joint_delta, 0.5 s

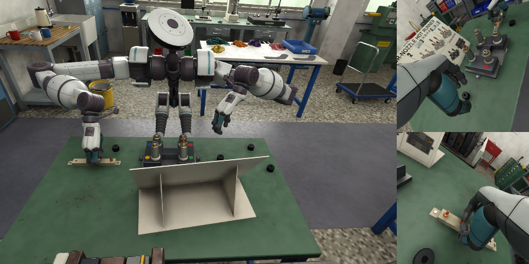R joints 128 75 -89 127 60 -69 59, 680 -311 21, 0 0 -100, 100 0 0, 0, tips 24 44 134, 27 71 136, 9 55 93. L joints 99 70 -37 132 88 -80 18, 589 237 144, 0 0 -100, -77 64 0, 44, tips 21 -25 153, 34 -90 155, 9 -90 154. Torso joints 248. Base. Camera 1422 32 717, -81 9 -58, 7 100 6

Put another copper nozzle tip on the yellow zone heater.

R504500506500509494496500t501504497i501496497m500500494 L500500500500500500500501t500500500i500500500m500500500 B500500500
